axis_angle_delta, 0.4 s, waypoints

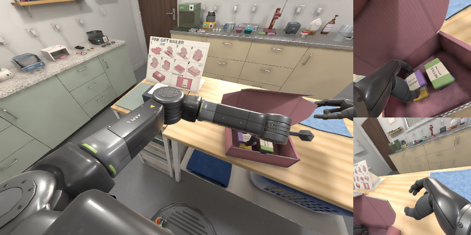R 653 -335 988, 0 85 -53, 100 0 0, 42, tips 15 18 124, 24 75 126, 6 75 125, -10 40 66, -21 39 60. L 493 -117 885, 0 -1 -100, -99 -17 0, 43, tips 15 -18 124, 23 -76 125, 6 -76 125, -10 -43 56, -22 -42 51. Base. Head 24 44. Camera 97 31 1355, 61 29 -73, 41 -91 -3

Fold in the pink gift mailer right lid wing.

right position: -1.5 4.1 -0.8; rotation: -0.33 -0.51 0.79 0.1; gripper: 4.3; thumb: 0.0 0.0 0.0; index: 0.0 0.0 0.0; middle: 0.0 0.1 0.0; ring: 0.0 0.0 0.0; little: -0.1 0.1 0.0
left position: 0.0 0.0 -0.6; rotation: 0.91 -0.41 0.06 0.3; gripper: 2.8; thumb: 0.2 -2.1 -0.4; index: -0.1 0.8 -0.1; middle: 0.0 1.1 -0.3; ring: 0.0 0.0 0.0; little: 0.1 0.1 0.1
base: 0.0 0.0 0.0
